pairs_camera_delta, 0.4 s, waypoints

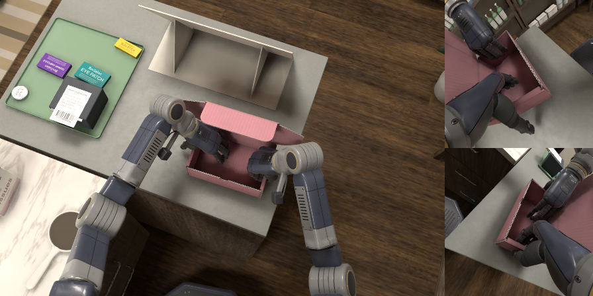R 117 83 1209, 19 40 90, -89 -31 33, 4, tips 16 37 124, 22 55 124, 5 57 124, -12 59 120, -27 59 108. L -55 15 1255, -12 29 95, -95 -32 -2, 96, tips 15 12 123, 21 -105 124, 4 -106 125, -12 -106 122, -28 -105 102. Base. Camera 2096, 0 -34 -94

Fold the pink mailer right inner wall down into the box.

R: position x=+0 y=+0 z=+1 rotation rx=-0.4 ry=+0.7 rz=+0.2 grip=-4 thumb thumb_x=+1 thumb_y=+2 thumb_z=-1 index index_x=+0 index_y=+0 index_z=+0 middle middle_x=+0 middle_y=+0 middle_z=-1 ring ring_x=+0 ring_y=+0 ring_z=+0 little little_x=+0 little_y=+0 little_z=+0 | L: position x=-8 y=+11 z=-15 rotation rx=-1.2 ry=+0.6 rz=-5.7 thumb thumb_x=+0 thumb_y=+0 thumb_z=+0 index index_x=+0 index_y=+0 index_z=+0 middle middle_x=-1 middle_y=-5 middle_z=+0 ring ring_x=+0 ring_y=+0 ring_z=+0 little little_x=+0 little_y=+0 little_z=+0 | base forward=+0 left=+0 turn_left=+0.0
